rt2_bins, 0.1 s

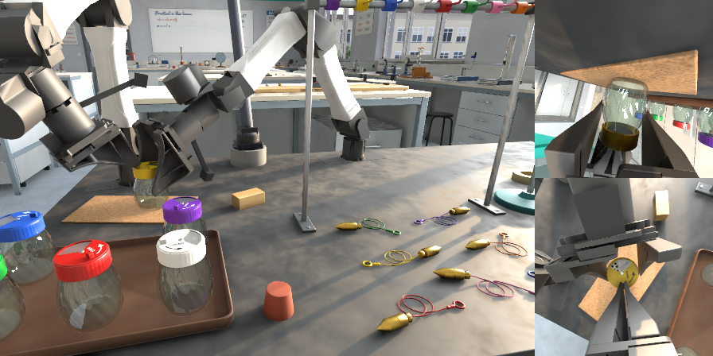R 239 -278 102, -17 41 -89, 91 42 2, 4. L 230 -258 47, 37 -79 -50, 90 43 -1, 63. Camera 858 -229 275, -89 30 -34, 32 95 0

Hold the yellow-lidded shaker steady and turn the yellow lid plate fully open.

0 129 129 128 129 124 142 255 128 128 128 128 128 128 76
